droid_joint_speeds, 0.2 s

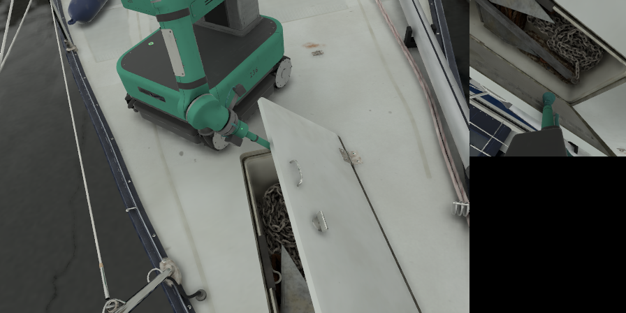R joints -50 56 45 59 58 50 -27, 257 539 183, -46 45 -76, -12 -88 -45, 40. Torso joints 174. Camera 840 961 990, -46 -50 -74, -60 78 -15

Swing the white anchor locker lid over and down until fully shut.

[0.07, 0.23, -0.10, -0.07, -0.24, -0.47, 0.32, 0.00, 0.001]
